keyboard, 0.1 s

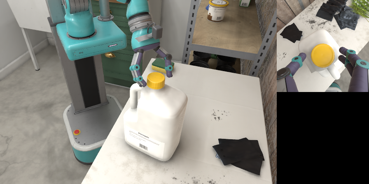R 43 338 446, 27 81 -52, -89 0 -46, 67, tips 0 -42 122, 10 39 123, -10 39 123. Camera 606, 0 66 75, 100 0 0

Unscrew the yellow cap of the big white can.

> e4 x4 thumb 0 2 0
